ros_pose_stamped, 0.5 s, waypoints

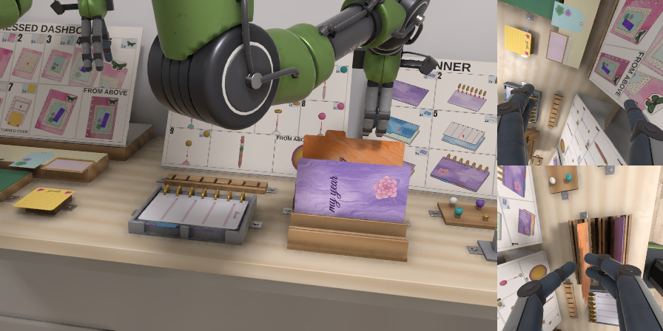R 548 -381 193, 18 2 -98, -97 -14 -18, 13, tips 0 -15 146, 12 15 147, -12 15 147. L 636 217 247, 0 -9 -100, 93 36 -3, 126, tips 0 75 145, 12 -74 147, -12 -74 147. Base. Camera -339 -434 434, 89 28 -35, 31 -95 3
right_pose: {position: {x: 0.5479, y: -0.3806, z: 0.1928}, orientation: {x: -0.753, y: 0.652, z: -0.060, w: 0.069}}
right_gripper: {position: 0.0128}
right_thumb: {thumb_x: 0.0000, thumb_y: -0.0151, thumb_z: 0.1457}
right_index: {index_x: 0.0115, index_y: 0.0146, index_z: 0.1465}
right_middle: {middle_x: -0.0115, middle_y: 0.0149, middle_z: 0.1466}
left_pose: {position: {x: 0.6355, y: 0.2167, z: 0.2469}, orientation: {x: 0.565, y: 0.824, z: -0.037, w: 0.024}}
left_gripper: {position: 0.1261}
left_thumb: {thumb_x: 0.0000, thumb_y: 0.0752, thumb_z: 0.1454}
left_index: {index_x: 0.0115, index_y: -0.0741, index_z: 0.1465}
left_middle: {middle_x: -0.0115, middle_y: -0.0741, middle_z: 0.1465}
base: {forward: 0.0000, left: 0.0000, turn_left: 0.000}

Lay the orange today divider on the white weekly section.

right_pose: {position: {x: 0.5501, y: -0.3807, z: 0.1665}, orientation: {x: -0.753, y: 0.652, z: -0.060, w: 0.069}}
right_gripper: {position: 0.0129}
right_thumb: {thumb_x: 0.0000, thumb_y: -0.0151, thumb_z: 0.1454}
right_index: {index_x: 0.0115, index_y: 0.0145, index_z: 0.1461}
right_middle: {middle_x: -0.0115, middle_y: 0.0146, middle_z: 0.1465}
left_pose: {position: {x: 0.6354, y: 0.2168, z: 0.2469}, orientation: {x: 0.565, y: 0.824, z: -0.037, w: 0.025}}
